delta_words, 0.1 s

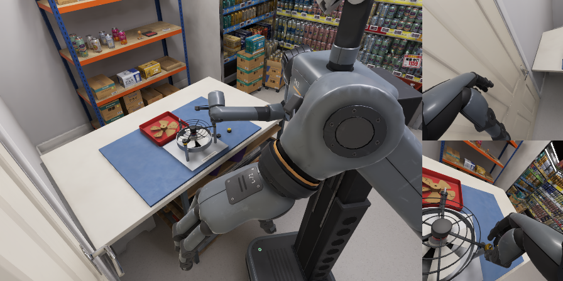R -27 782 1061, -1 100 -1, -1 1 100, 20, tips 16 29 123, 25 65 125, 6 65 124, -13 40 64. L 7 331 187, 0 100 0, 99 0 13, 96, tips 17 13 122, 29 -106 123, 6 -107 125, -18 -107 121. Base. Camera 946, -3 65 76, 100 5 0

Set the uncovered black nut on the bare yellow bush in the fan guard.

R right 2 up 20 away 9 ccw 5 open 8t501494500i500505499m500505500r500501502 L right 0 B500500500
